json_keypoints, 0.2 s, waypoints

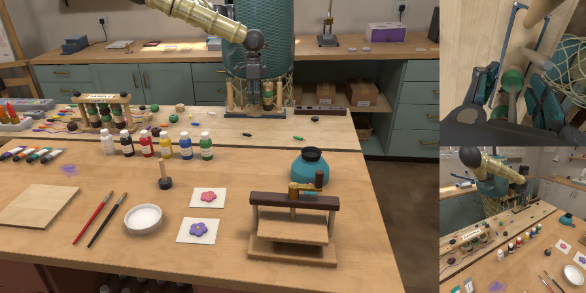R 548 -55 924, 0 0 -100, -99 16 0, 58. Base. Camera 1854 -112 1467, -86 -7 -51, -4 100 -7
{"arm": {"points": [547.3, -54.4, 1044.0, 586.4, -60.7, 924.2, 509.2, -48.6, 923.9]}, "base": [0.0, 0.0, 0.000]}

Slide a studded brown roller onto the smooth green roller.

{"arm": {"points": [547.3, -54.7, 1055.5, 586.6, -61.1, 935.7, 509.4, -48.9, 935.2]}}
